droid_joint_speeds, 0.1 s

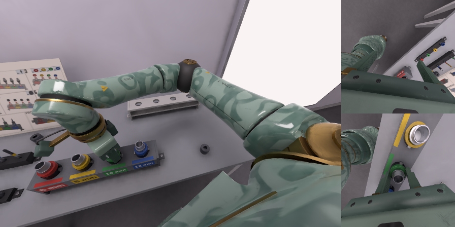R joints 97 10 -83 107 -132 120 -51, 395 17 967, 1 -1 -100, 96 27 0, 41. L joints 154 88 -108 126 -139 163 -109, 312 401 1113, 0 1 -100, 98 19 0, 110. Torso joints 274. Base. Head -34 46. Camera 159 -45 1311, 58 -39 -72, -56 -83 0

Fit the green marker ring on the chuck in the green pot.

[-0.01, 0.01, 0.01, 0.01, 0.00, 0.00, 0.00, 0.43, 0.00, 0.00, 0.00, 0.00, 0.00, 0.01, 0.00, 0.00, 0.000, 0.000, 0.000, 0.00, 0.00, 0.00]
